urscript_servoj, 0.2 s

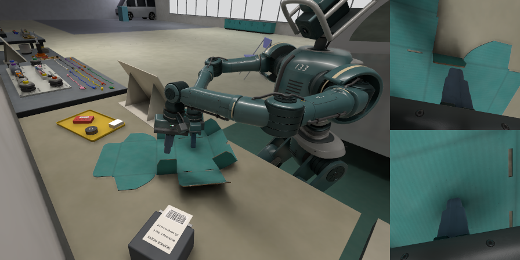R joints 83 18 -100 83 -94 72 -114, 485 -25 15, 1 10 -99, 0 -100 -10, 0. L joints 92 25 -93 70 -96 82 -44, 603 149 124, 18 1 -98, 98 2 18, 0. Torso joints 355. Base. Camera 610 747 554, -14 -85 -51, -99 15 3
servoj([1.4423, 0.3126, -1.7378, 1.4511, -1.6380, 1.2564, -1.9899]) # right
rq_move(255) # right
servoj([1.5970, 0.4380, -1.6231, 1.2179, -1.6699, 1.4243, -0.7629]) # left
rq_move(255) # left
set_torso([0.355])
set_base([0.000, 0.000, 0.0000])

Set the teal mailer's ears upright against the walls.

servoj([1.4312, 0.3101, -1.7453, 1.4435, -1.6431, 1.2490, -1.9941]) # right
rq_move(254) # right
servoj([1.5524, 0.3110, -1.6223, 0.9305, -1.6780, 1.3650, -0.9176]) # left
